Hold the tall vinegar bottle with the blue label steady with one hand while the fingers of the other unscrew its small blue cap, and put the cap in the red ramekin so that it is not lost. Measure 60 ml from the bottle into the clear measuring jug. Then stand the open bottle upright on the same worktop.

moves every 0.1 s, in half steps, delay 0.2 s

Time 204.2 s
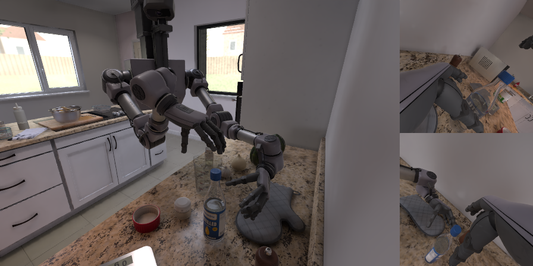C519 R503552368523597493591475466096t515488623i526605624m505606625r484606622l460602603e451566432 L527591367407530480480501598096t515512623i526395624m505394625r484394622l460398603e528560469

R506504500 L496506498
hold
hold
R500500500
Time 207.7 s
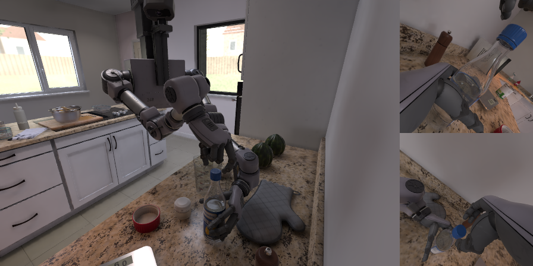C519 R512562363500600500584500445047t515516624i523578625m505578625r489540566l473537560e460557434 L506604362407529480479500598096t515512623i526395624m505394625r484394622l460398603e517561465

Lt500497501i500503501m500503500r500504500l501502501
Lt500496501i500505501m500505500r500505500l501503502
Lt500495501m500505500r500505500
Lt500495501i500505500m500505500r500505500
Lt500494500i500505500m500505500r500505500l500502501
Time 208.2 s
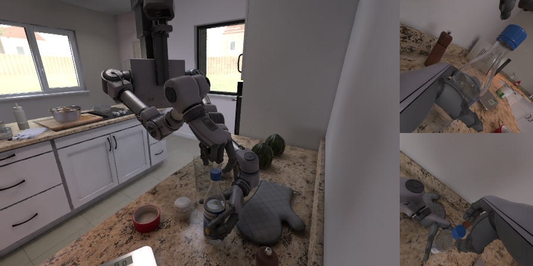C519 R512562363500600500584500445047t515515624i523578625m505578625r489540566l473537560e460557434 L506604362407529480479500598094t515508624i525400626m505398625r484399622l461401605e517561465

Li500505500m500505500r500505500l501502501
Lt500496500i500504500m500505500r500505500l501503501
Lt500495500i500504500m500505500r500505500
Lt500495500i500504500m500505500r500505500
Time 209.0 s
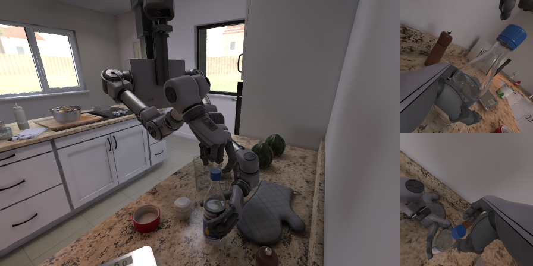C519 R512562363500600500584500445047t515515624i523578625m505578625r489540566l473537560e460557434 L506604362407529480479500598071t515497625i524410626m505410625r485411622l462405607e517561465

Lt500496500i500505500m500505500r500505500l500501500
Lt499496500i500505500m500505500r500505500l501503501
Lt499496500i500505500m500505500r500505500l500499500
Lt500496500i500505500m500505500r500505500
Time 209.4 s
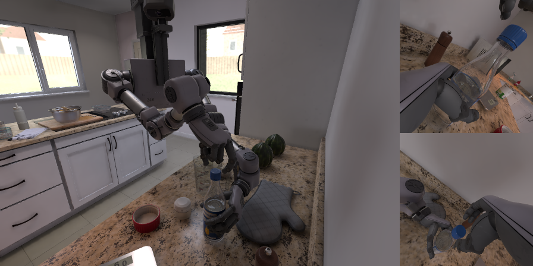C519 R512562363500600500584500445047t515515624i523578625m505578625r489540566l473537560e460557434 L506604362407529480479500598060t515492625i524416626m505417625r486417622l463411609e517561465

Lt500501500i500505500m500505500r500499500
Li500505500m500505500r500499500
Li500505500m500505500
Li500505500m500505500
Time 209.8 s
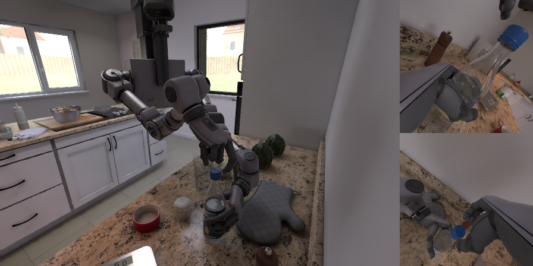C519 R512562363500600500584500445047t515515624i523578625m505578625r489540566l473537560e460557434 L506604362407529480479500598053t515491624i523423626m505424625r486418622l463410609e517561465

Li499505500m500505500
Lt500494500i500503500m500501500r500501500
Lt501480498i499508498m500503498r500502500l500501500
Lt502467494i499514496m500507497r500504500l500502501
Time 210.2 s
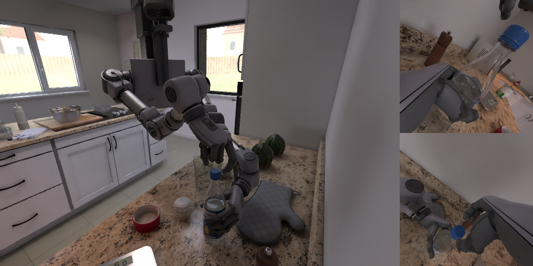C519 R512562363500600500584500445047t515515624i523578625m505578625r489540566l473537560e460557434 L506604362407529480479500598049t515492624i523428626m505428626r486418622l463410609e517561465

Lt503466493i499517496m500509497r500505499
Lt503471494i499517496m500511497r500506499l500501500
Lt502473495
Ll500502500
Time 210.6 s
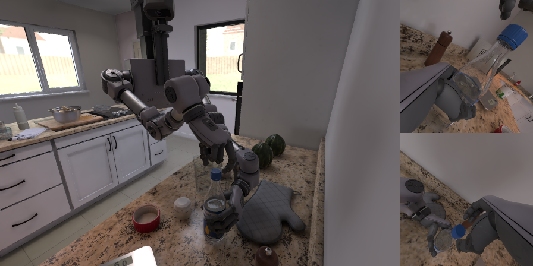C519 R512562363500600500584500445047t515515624i523578625m505578625r489540566l473537560e460557434 L506604362407529480479500598040t515483623i523429624m505428625r486420622l463413609e517561465

hold
hold
R500506502t500503500i500497500m500497500 Lr500506499l500502500
R500514502t500506500r500500499l500500499
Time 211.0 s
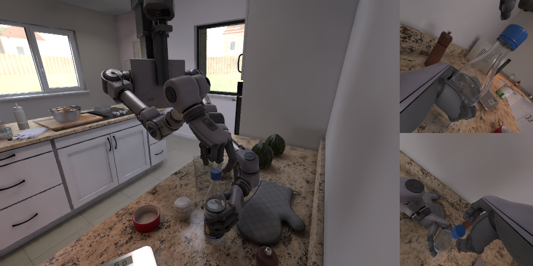C519 R512562363500600500584500445047t515515624i523578625m505578625r489540566l473537560e460557434 L506604362407529480479500598040t515483623i523429624m505428625r486420622l464414609e517561465

R500522502t500501500i500499500m500499500r500501500
R500522502t500502500i500499500m500499500
R500518502t501510499i500495500m500495499r500500499l500500499
R500510502t500500501i500499500m500499500r500499500l500500501
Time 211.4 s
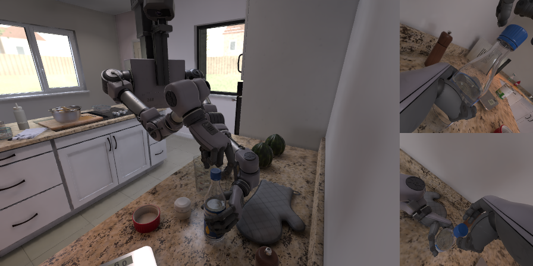C519 R512566364500600500584500445042t515519624i523576625m505576625r489540566l473537559e459559436 L506604362407529480479500598040t515484623i523429624m505428625r486420621l464415609e517561465

Rt500497500l500500501
R500502500r500500501
Rt500498500
R500500500
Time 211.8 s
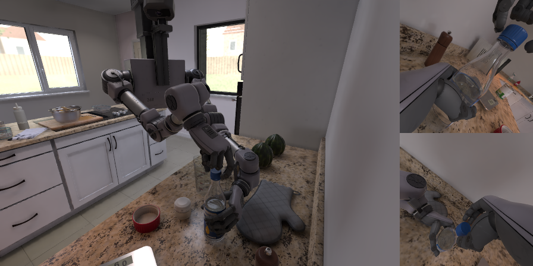C519 R512567364500600500584500445040t515519624i523575625m505574625r489540566l473537560e459560436 L506604362407529480479500598040t515484623i523429624m505428625r486420621l464415609e517561465

Rt500502500i500499500m500499500
Rt500505500i500495500m500496500
Rt500505500m500496500
Rt500504500i500495500m500496500
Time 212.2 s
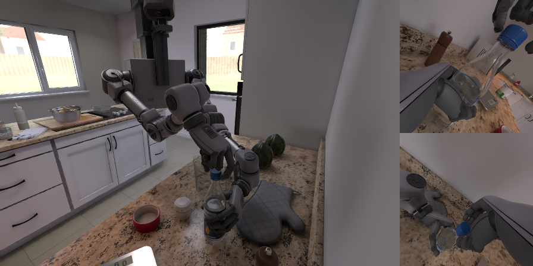C519 R512567364500600500584500445037t515521624i523573625m505573625r489540566l473537560e459560436 L506604362407529480479500598040t515484623i523429624m505428625r486420621l464415609e517561465

Rt500504500i500496500m500496500
Rt500504500i500496500m500496500
Rt500504500i500495500m500496500
Rt500503499i500498499m500499499
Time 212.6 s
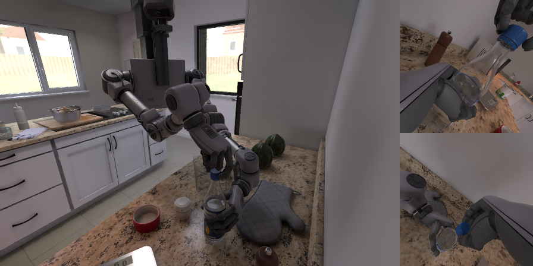C519 R512567364500600500584500445027t515525625i522568625m505568625r489540566l473537560e459560436 L506604362407529480479500598040t515484623i523429624m505428625r486420621l464415609e517561465

Rt501511497i500496498m500496498r500500497l500500498
Rt502519495i499492498m500493497
R500500500500498500500t502519494i499491498m500491497r500500497l500500497
R500500500500486500500i499490498r500500497 Lt503473495i499516497l499502500
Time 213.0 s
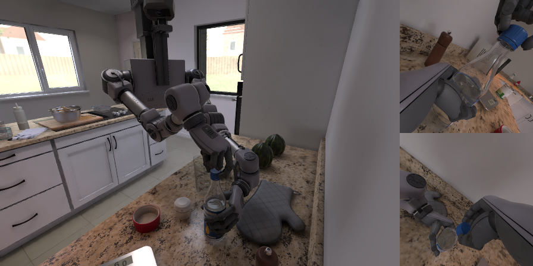C519 R512567364500600500584500445025t515527624i522567625m505568625r489540564l473538558e459560436 L506604362407529480479500598040t515483623i523429624m505428625r486420621l464415609e517561465

R500500500500472500500m500490497r500500497l500500498
R500498500500452500500t501518495i499489497r500500497l500500498 Ll499502500
R500498500500434500500m500491497r500500497l500500498 Ll499502500
R498498498500426500500 L500500498i499516496l499503500
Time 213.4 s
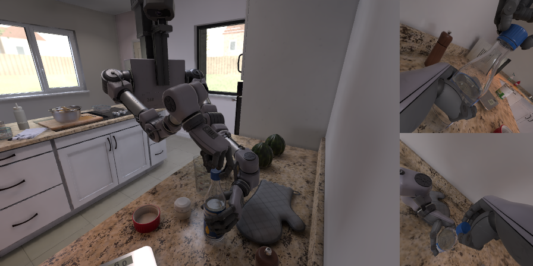C519 R512567364500600500593500464024t516528624i522567625m505567625r489540560l473538555e457559432 L506604362407529480479500598040t515484623i523429625m505428625r486420621l464415609e517561465

R498498500502422500500i499490497r500501498l500501498 Ll499503501
R498498500502424500500 Lm500510496l499503501
R500498500500424500500 Li499515497l499503501
R500498500500424500500i499491498r500501499l500501498 Ll499502500
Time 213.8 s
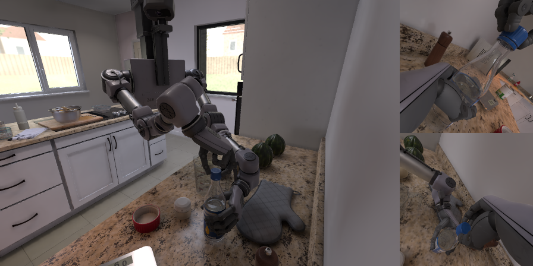C519 R512567364500600500598500518024t515527624i522566625m505567625r488541558l473538553e453550420 L506604362407529479479500598040t515484623i523430624m505428625r486420621l464416609e517560465

R500500500500428500500 Ll499501500
R500498500502444498500 Ll499501500
R498498500502464500500r500501499l500501499 Ll499502500
R498500500500482500500 Ll499502500
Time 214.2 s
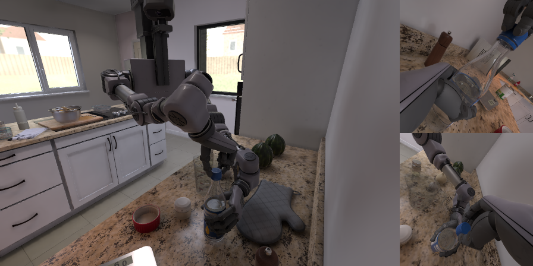C519 R512567364500600500577500563024t515527624i522566625m505567625r488542557l472539551e453530413 L506604362407529479479500598040t515484623i523429624m505428625r486420621l464415609e517560465

Ll499503500
Ll499503501
Li499515497l499504501
Rt502515496i499493498m500494498 Ll499503501
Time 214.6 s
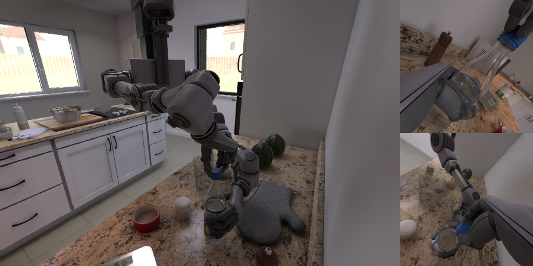C519 R511567364500600500572500570024t515527624i522566625m505567625r488543556l472540551e454523411 L506604362407529479479500598040t515484623i523429624m505428625r486420621l464415609e517560465

Rt501505499i500498499m500498499 Ll498502500
R500500502500502500500t500499500i500501500m500501500 Ll498502500
Lt502473495l498502500
R500500500500504500500i500501500m500501500 Ll498503500
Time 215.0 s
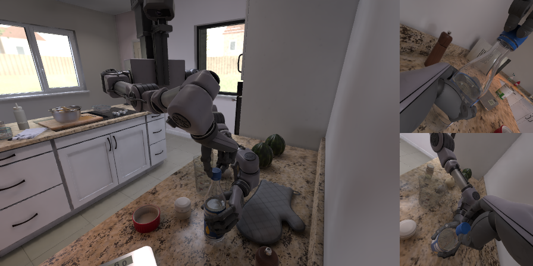C519 R511567364500600500572500569027t514525624i522567625m505568625r488543556l472540551e454524412 L506604362407529479479500598040t515484623i523429624m505428625r486420621l464415609e517560465

R502500500500516500500t500500499i500501500m500501500 Ll498503501
R500500500500530500500t500498500i500503500m500503500 Li499515497l499504501
R500502502500550500500t501494500i501507500m500506500r500499503l500499502 Li499515497l498503501
R500500500500566500500t501493500m500506500r500498506l500499504 Lr500506499l498502500
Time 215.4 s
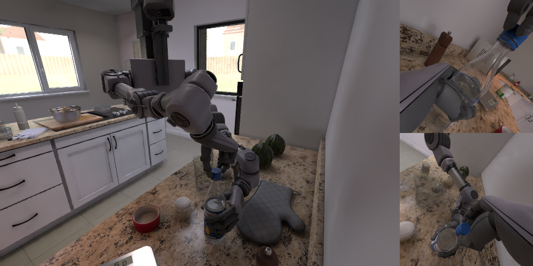C519 R512567364500600500580500560030t514523624i522569625m505569625r488543556l472540551e453533413 L506604362407529480479500598040t515484623i523429624m505428625r486420621l464416609e517560465

R500502500500574500500t500496500r500498506l500499505 Ll498502500
R502500500500574500500t500499500r500499505l500499505 Ll498502500
R502500500500574500500i500501500r500499504l500499504 Ll498503500
R502498500500574500500r500500503l500499503 Li499515497l498503500
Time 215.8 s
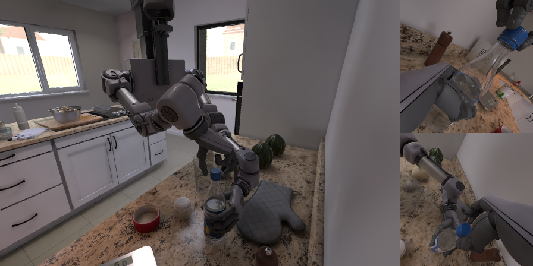C519 R512567364500600500599500513042t515518624i523575625m505575625r489540563l473539556e453552421 L506604362407529480479500598040t515484623i523429624m505428625r486420621l464415609e518560465

R502500498500574500500 Li499515497l498503501
R502500498500572500500r500500501 Li499515497l498504501
R502500500500556502500l500500501 Li499515497l498503501
R500500500500536502500 Li499515497l498502500
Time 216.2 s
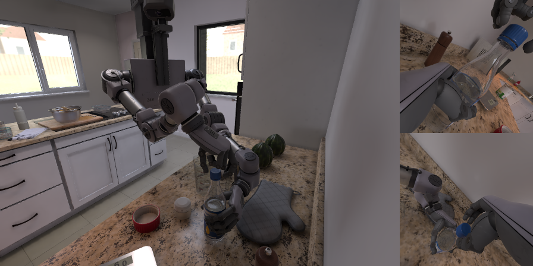C519 R512567364501600500592499460042t515518624i523575625m505575625r489540566l473538559e457559432 L506604362407529480479500598040t515484623i523429624m505428625r486420621l464416609e517560465

R500500500498518502500 Li499515497l498502500
R500500500 Li499515497l498502500
Li499515497l498503500
Li499515497l498503500
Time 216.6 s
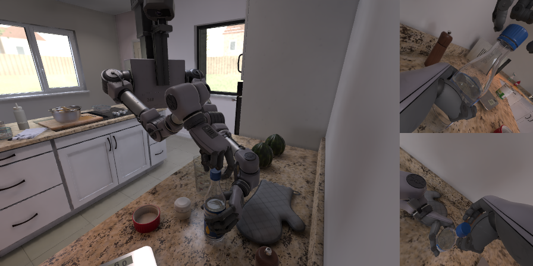C519 R512567364500600500583500445042t515518624i523575625m505575625r489540566l473538560e459560436 L506604362407529480479500598040t515484623i523429624m505428625r486420621l464416609e517560465

Rt500501500i500499500m500499500 Li499515497l498503501
Rt500505500i500495500m500496500 Li499515497l498504501
Rm500496500 Li499515497l498504501
Rt500504500i500495500m500496500 Li499515497l497502500
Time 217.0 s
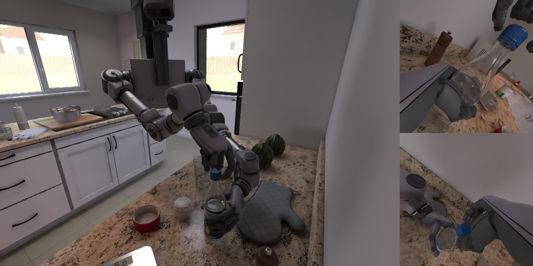C519 R512567364500600500584500445039t515520624i523574625m505574625r489540566l473538560e459559436 L506604362407529480479500598040t515484623i523429624m505428625r486421621l464416609e517560465

Rt500504500i500495500m500496500 Li499515497l497502500
Ri500495500m500496500 Li499515497l497502500
Rt500504500i500495500m500496500 Lt501473495i499515497l497503500
Rt500499500i500495500m500501500 Li499515497l497503500
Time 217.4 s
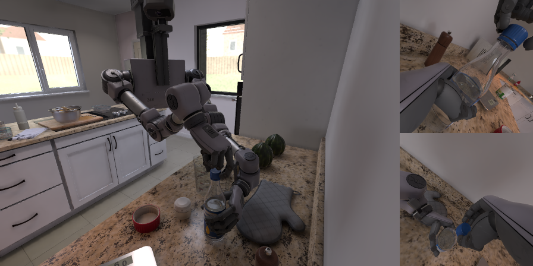C519 R512567364500600500584500445028t515524624i522567625m505569625r489540566l473538560e459559436 L506604362407529480479500598040t515484623i523429624m505428625r486421621l464416609e517560465

Rt500504499i500498499m500499499 Li499515497l497504501
Rt501513497i500496498m500495498r500500498l500500498 Li499515497l497504501
R500502500500498500500t501515496i500495498m500494498r500500497 Li499515497l497504501
R500500500500486500500t501511498m500495499r500500497l500500497 Li499515497l497503500
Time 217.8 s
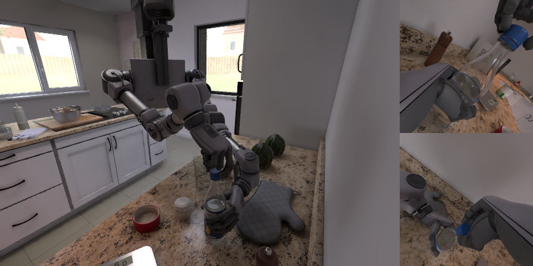C519 R512567364500600500584500445026t515526624i522566625m505568625r489540565l473538559e459559436 L506604362407529480479500598040t515484623i523429624m505428625r486421621l464416609e517560465

R500500500500470500500t501512497i499493498m500494498r500500497 Li499515497l497503500
R498500500502450500500r500500497l500500498 Li499515497l497503500
R498498500502434500500t501514496m500493498r500500497l500500498 Li499515497l497504501
R498498500500426498500t502516496i499492498m500492498r500500497l500500498 Li499515497l497504501
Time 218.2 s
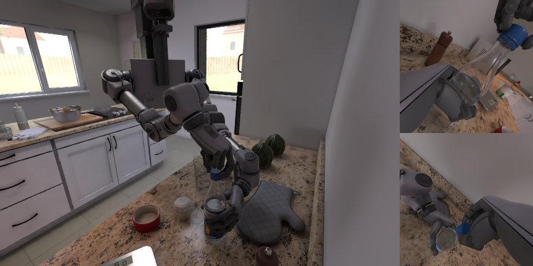C519 R512567364500600500593500464025t515526624i522566625m505567624r489540561l473538556e457558432 L506604362407529480479500598040t515484623i523429624m505428625r486421621l464416608e517560465

R500498500500426498500t502518495i499491498r500501497l500500498 Li499515497l497504501
R500498500502426500500t502519495i499490498m500491497l500501498 Li499515497l497503500
R500498500502424500500r500501498l500501498 Li499515497l496502500
R498500498500424500500r500501499l500501498 Li499515497l496503500
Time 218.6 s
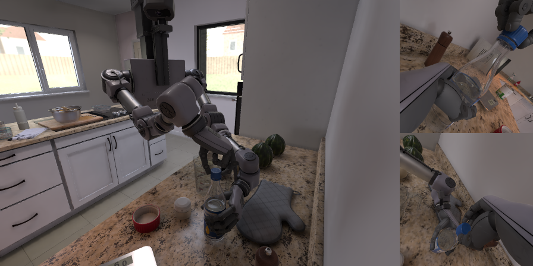C519 R512567364500600500598500518024t515527624i522565625m505567625r488541558l473538553e453550421 L506604362407529480479500598040t515484623i523429624m505428625r486421621l464416609e517560465

R500500498500430500500r500501499 Li499515497l497504500
R500500500500444498500 Li499515497l497504501
R500500500500462498500r500501499l500501499 Li499515497l497504501
R498500500500480500500 Li499515497l497504501
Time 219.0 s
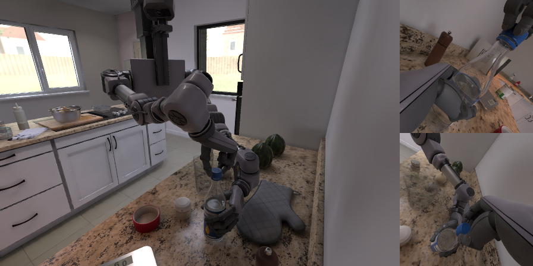C519 R512567364500600500578500563024t515526624i522565625m505567625r488542556l473539552e453531413 L506604362406529480479500598040t515484623i523429624m505428625r486421621l464416608e518560465

Li499515497l496503500
R500500500 Li499515497l496503500
Li499515497l496503500
Rt501515496i499493498m500493498 Li499515497l496504501
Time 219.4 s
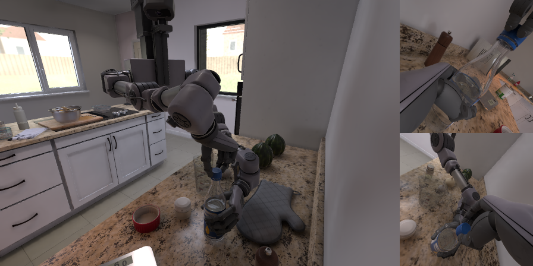C519 R512567364500600500572500570024t515526624i522565625m505567625r488543556l472540551e454521411 L506604362406529480479500598040t515484623i523429624m505428625r486421621l464416609e518560465

R500500500500502500500t500506499i500497499m500497499 Li499515497l496504501
Rt500499500i500501500m500501500 Li499515497l496504500
R500500500500502500500 Li500515497l496503500
R502500500500504500500i500501500m500501500 Li500515497l496503500
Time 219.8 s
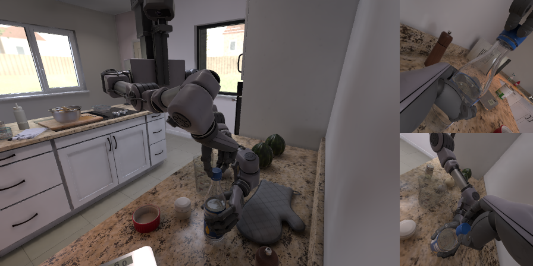C519 R512567364500600500572500569026t515525624i522566625m505568625r488543556l472540551e454523411 L506604362406529480479500598040t515484623i523429624m505428625r486421621l464416609e518560465

R502500500500514500500t500500499i500501500m500501500 Lt501473495i500515497m500511496l496504501
R500500500500528500500t500498500i500503500m500503500 Li500515497l496504501
R500502500500548500500t500494500i501507500m500506500r500499503l500499502 Li500515497l496504501
R500500500500564500500t500493500i501508500m500506500r500498506l500499504 Li500515497r500506499l496503500
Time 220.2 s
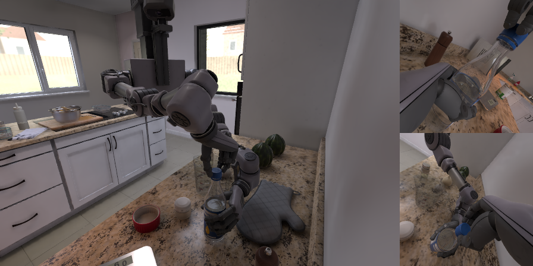C519 R512567364500600500579500561030t515523624i522568625m505569625r488543556l472540551e453532413 L506604362406529480479500598040t515484623i523429624m505428625r486421621l464416609e518560465

R500502502500572500500t500496500r500497506l500499504 Li500515497l496503500
R500500500500574500500t500499500r500499506l500499505 Li500515497l496503500
R500500500500574500500r500500504l500499504 Li500515497l496504501
R500500498500576500500t500501500r500500503l500499504 Li500515497l496505501
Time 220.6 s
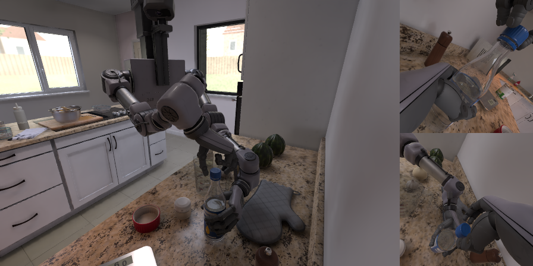C519 R512567364500600500599500516043t515517624i523575625m505575625r489540563l473538556e453551421 L506604362407529480479500598040t515484623i523429624m505428625r486421621l464416608e518560465

R502500500500574500500 Li500515497l496504501
R502498500500570500500r500500501 Li500514497l495503500
R502500500500556502500 Li500514497l495503500
R500500500500538502500 Li500515497l495503500
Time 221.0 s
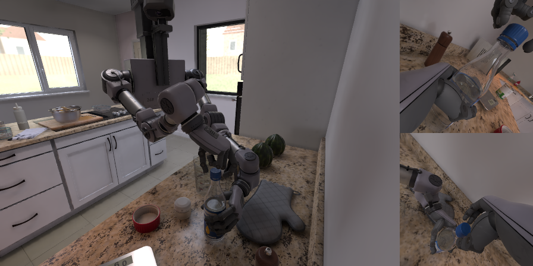C519 R512567364501600500594499467042t515518624i523576625m505575625r489540565l473537559e456558429 L506604362407529480479500598040t515484623i523429624m505428625r486421621l464416609e518560465

R502500500498520500500 Li500514497l495504501
R500500500 Li500514497l495505501
R500500500500500502500 Li500514497l495504500
R500500500 Li500514497l495503500
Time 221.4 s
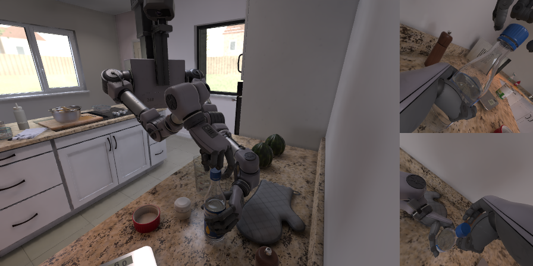C519 R512567364501600500584499445042t515518624i523576625m505575625r489540566l473537560e459560436 L506604362407529480479500598040t515484623i523429624m505428625r486421621l464416609e517560465

Li500514497l495504500
Li500514497l495505501
Li500514497l495505501
Rt500503500i500497500m500497500 Li500514497l495505501
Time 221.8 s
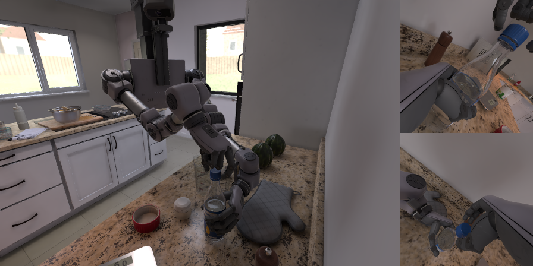C519 R512567364500600500584500445042t515518624i523576625m505575625r489540566l473537560e459559436 L506604362407529480479500598040t515484623i523429624m505428625r486421621l464416608e517560465

Rt500505500i500495500m500496500 Li500514497l495504500
Ri500495500m500496500 Li500514497l495504500
Rt500504500i499495500m500496500 Li500514498l495504500
Rt500504500i499495500m500496500 Li500514498l495505501
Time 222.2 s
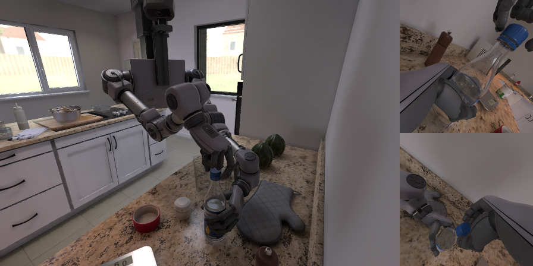C519 R512567364500600500584500445034t515522624i523571625m505572625r489540566l473537560e459559436 L506604362407529480479500598040t515484623i523429624m505428625r486421621l464416608e517560465

Ri499495500m500496500 Li500514497l495505501
Rt500504500i499494500m500496500 Lt500473495i500515497l495505501
Rt500501500i500499500m500499500 Li500515497l495504500
Rt501508498i500497499m500497499r500500499l500500499 Li500514497l494504500
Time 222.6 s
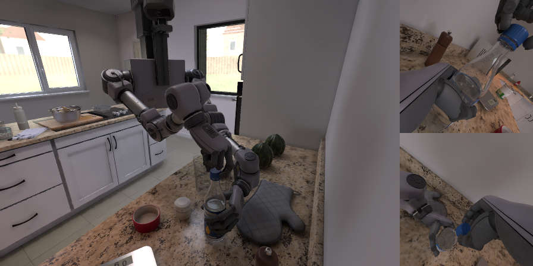C519 R512567364500600500584500445027t515525625i522566626m505568625r489540566l473537560e459559436 L506604362407529480479500598040t515484623i523429624m505428625r486421621l464416608e517560465

Rt501516496i499493498m500494498r500500497l500500497 Li500514497l494505500
Rt502520494i499490497m500491497 Li500514497l495505501
Rr500500497l500500497 Li500514497l495506501
R500500500500494500500t502520494i499489496m500490496r500500497 Li500514497l494505501
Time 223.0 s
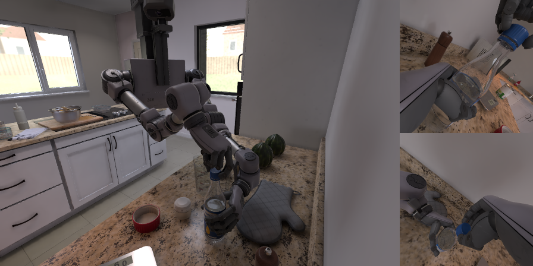C519 R512567364500600500584500445025t515527624i522565626m505567625r489540563l473537557e459559436 L506604362407529480479500598040t515484623i523429624m505428625r486421621l464416608e517560465

R500500500500482500500i499489497l500500498 Li500514497l494505501
R500500500500462500500r500500497l500500498 Li500514497r500506499l494505500
R500498500500442500500 Li500514497l494504500
R498498498500430500500r500501497l500501498 Lt501473495i500514497l494505500
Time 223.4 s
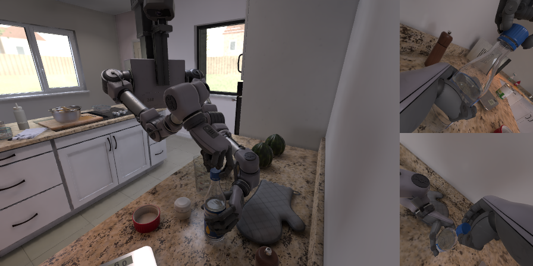C519 R512567364500600500591500458024t515527624i522565625m505567625r489540560l473537554e458559433 L506604362407529480479500598040t515484623i523429624m505428625r486421621l464416608e517560465

R498498498502426500500 Li500514497l494506501
R498498500502426500500 Li500514497l494506501
R500498500500424498500r500501499l500501499 Li500514498l494505501
R500498500500424498500 Li500513498l494505501
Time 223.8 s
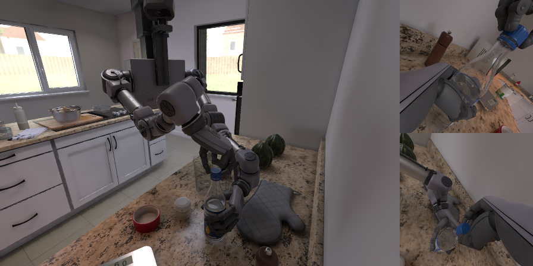C519 R512567364499600500600501509024t515527624i522565625m505567625r488541557l473538553e453552422 L506604362407529480479500598040t515484623i523429624m505428624r486421621l464417608e517560465

R500498498502426500500 Li500514497l494505500
R500498498502434500500m500491497r500501499l500501499 Li500515497l493504500
R500498498500450500500 Li500515497l493505500
R498500500500470500500 Li500514497l494505501
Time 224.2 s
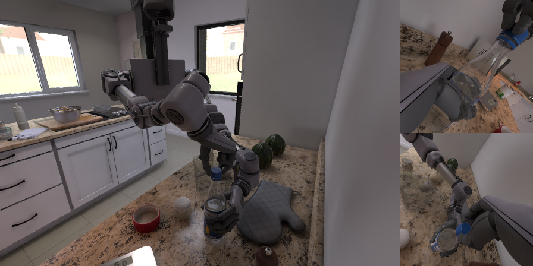C519 R512567364500600500581500559024t515527624i522565625m505567625r488542556l472539552e453533413 L506604362406529480479500598040t515484623i523429624m505428625r486421621l464417608e518560465

R498500502500488500500 Li500514497l494506501
Li500514497l493505501
Li500514497l493505500
R502500500500500500500 Li500514498l493505500
